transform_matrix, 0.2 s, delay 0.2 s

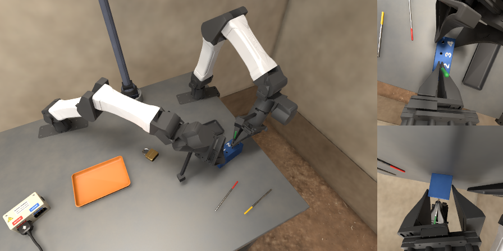R 427 244 37, -7 79 -61, -89 -33 -33, 52. L 413 308 76, 17 -46 -87, -94 -34 -1, 4. Camera 787 48 700, -62 17 -77, 30 95 -3
right matrix: 0.458 -0.886 -0.066 0.427 -0.515 -0.325 0.793 0.244 -0.725 -0.330 -0.605 0.037; gripper: 0.052
left matrix: 0.294 -0.940 0.172 0.413 -0.822 -0.341 -0.457 0.308 0.488 -0.007 -0.873 0.076; gripper: 0.004

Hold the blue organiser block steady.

right matrix: 0.459 -0.886 -0.064 0.427 -0.516 -0.325 0.792 0.244 -0.723 -0.331 -0.607 0.037
left matrix: 0.294 -0.940 0.173 0.413 -0.821 -0.341 -0.459 0.308 0.490 -0.008 -0.872 0.071; gripper: 0.000
